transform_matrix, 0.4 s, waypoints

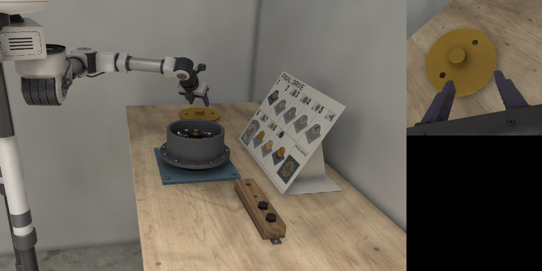R 853 186 97, 54 39 -74, 58 -82 0, 60. Base. Camera 67 -1140 574, 48 79 -37, 86 -51 4
matrix: 0.610 0.576 0.544 0.853 0.427 -0.817 0.387 0.186 0.668 -0.004 -0.744 0.097; gripper: 0.060
base: 0.000 0.000 0.000

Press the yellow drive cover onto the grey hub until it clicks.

matrix: 0.507 0.729 0.461 0.894 0.537 -0.685 0.493 0.253 0.675 -0.002 -0.738 0.078
